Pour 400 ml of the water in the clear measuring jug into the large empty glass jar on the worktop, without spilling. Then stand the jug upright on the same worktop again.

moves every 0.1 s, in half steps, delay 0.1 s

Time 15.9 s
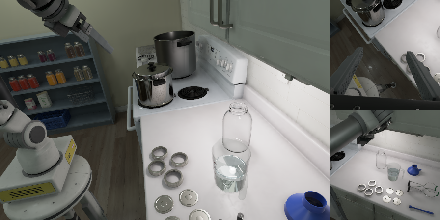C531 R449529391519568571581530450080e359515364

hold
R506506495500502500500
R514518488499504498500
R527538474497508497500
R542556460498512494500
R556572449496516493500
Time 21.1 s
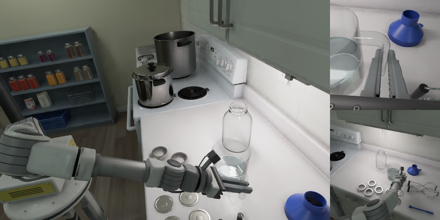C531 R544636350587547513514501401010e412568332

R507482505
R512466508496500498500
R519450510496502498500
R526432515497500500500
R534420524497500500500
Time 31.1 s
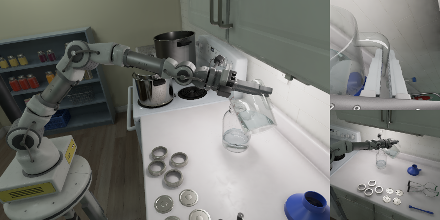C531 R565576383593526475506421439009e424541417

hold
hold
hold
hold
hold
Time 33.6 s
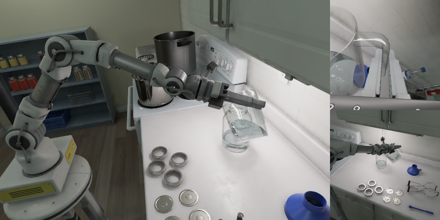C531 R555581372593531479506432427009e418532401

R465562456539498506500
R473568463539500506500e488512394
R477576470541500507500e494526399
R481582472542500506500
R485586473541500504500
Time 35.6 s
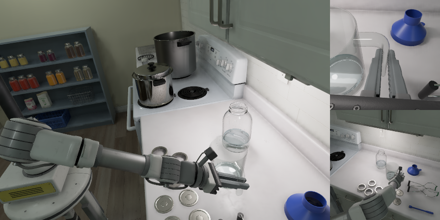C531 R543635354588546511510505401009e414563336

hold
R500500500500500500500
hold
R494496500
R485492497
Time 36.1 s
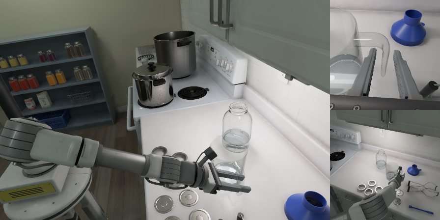C531 R543635354588546511510504401031e414563336

R466482495
R448470492
R431456491e440444489
R421446492
R424442492500498500540
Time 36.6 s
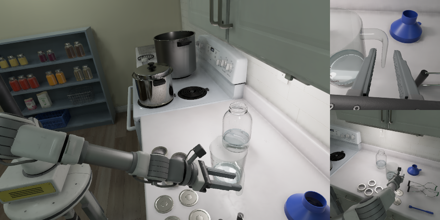C531 R534630352588546511510504401031e406556334

R430442492500500500540
R445448492500500500540
R462460496500500500529
R479476497
hold
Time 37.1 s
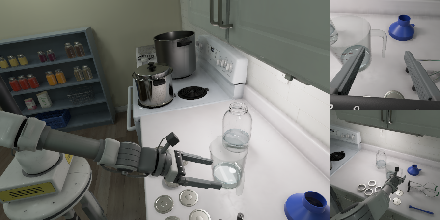C531 R519617350588546511510504401080e390544333

hold
hold
hold
hold
hold
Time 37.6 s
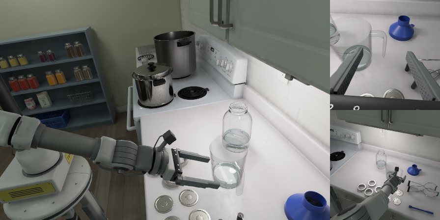C531 R518616350588546511510504401080e389543333

hold
hold
hold
hold
hold
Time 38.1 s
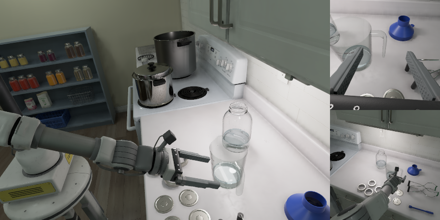C531 R518616350588546511510504401080e389543333

hold
hold
hold
hold
hold
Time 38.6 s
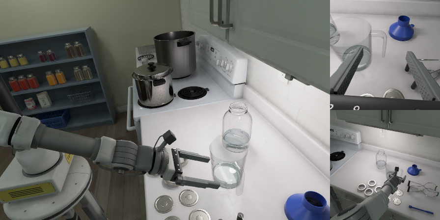C531 R518616350588546511510504401080e389543333

hold
hold
hold
hold
hold
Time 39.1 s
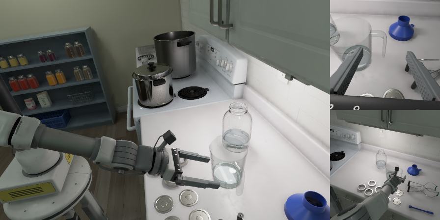C531 R518616350588546511510504401080e389543333

done
